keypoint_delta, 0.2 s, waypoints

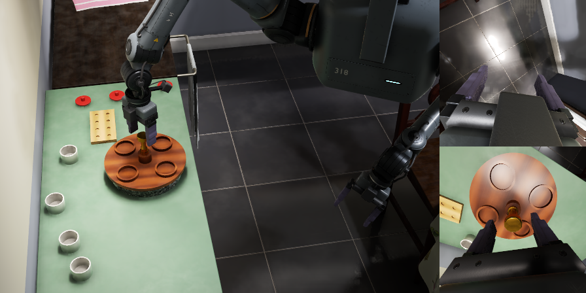R -218 1183 1336, -1 100 0, 72 1 -69, 68. L 396 1404 1242, -45 89 -12, -82 -35 46, 94. Base. Camera 2193, 0 68 74, 100 0 0

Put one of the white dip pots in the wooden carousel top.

R495477485494500495507500510 L500500500 B500500500
